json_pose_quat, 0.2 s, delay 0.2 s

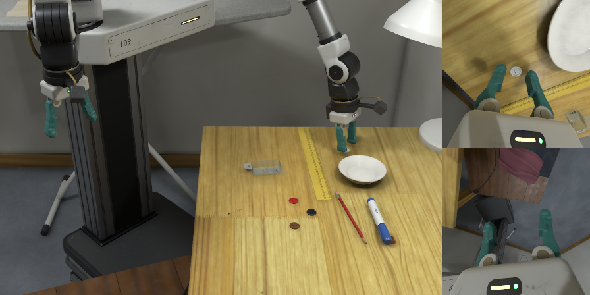R 346 -378 251, 0 0 -100, 0 -100 0, 72. L 553 241 27, 17 2 -99, 11 -99 0, 33. Camera 1243 -843 814, -61 58 -54, 69 72 -1
{"right": {"position": [0.346, -0.378, 0.251], "rotation": [0.000, -1.000, 0.000, 0.001], "gripper": 0.072}, "left": {"position": [0.553, 0.241, 0.027], "rotation": [0.006, -0.995, -0.057, -0.085], "gripper": 0.033}}

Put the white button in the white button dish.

{"left": {"position": [0.553, 0.241, 0.013], "rotation": [0.007, -0.995, -0.057, -0.087], "gripper": 0.031}}
